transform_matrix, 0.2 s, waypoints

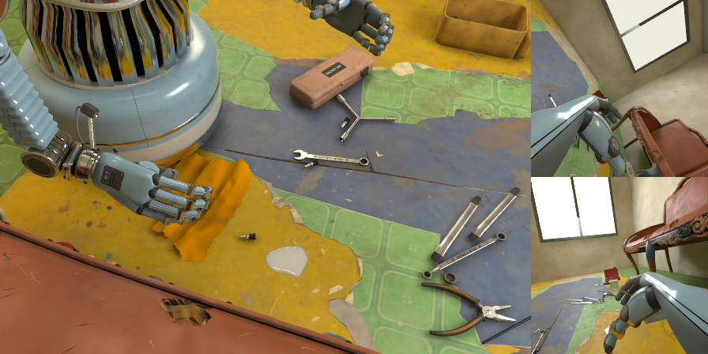R 318 -308 197, 43 63 -64, 89 -40 20, 79, tips 16 42 127, 25 137 127, 6 137 127, -11 138 122, -28 141 106. L 528 21 378, -13 -98 17, -99 14 4, 108, tips 16 -23 126, 25 -155 127, 7 -155 127, -11 -156 122, -28 -156 103. Camera 602 -731 836, -18 59 -78, 95 31 1
right matrix: 0.130 0.894 0.428 0.318 0.662 -0.400 0.634 -0.308 0.738 0.201 -0.644 0.197; gripper: 0.079; thumb: 0.016 0.042 0.127; index: 0.025 0.137 0.127; middle: 0.006 0.137 0.127; ring: -0.011 0.138 0.122; little: -0.028 0.141 0.106
left matrix: 0.063 -0.990 -0.128 0.528 0.165 0.137 -0.977 0.021 0.984 0.040 0.172 0.378; gripper: 0.108; thumb: 0.016 -0.023 0.126; index: 0.025 -0.155 0.127; middle: 0.007 -0.155 0.127; ring: -0.011 -0.156 0.122; little: -0.028 -0.156 0.103

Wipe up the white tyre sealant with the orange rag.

right matrix: 0.008 0.970 0.242 0.320 0.800 -0.151 0.580 -0.282 0.600 0.189 -0.778 0.177; gripper: 0.080; thumb: 0.016 0.041 0.127; little: -0.028 0.140 0.106
left matrix: 0.062 -0.990 -0.128 0.528 0.165 0.137 -0.977 0.021 0.984 0.039 0.172 0.379
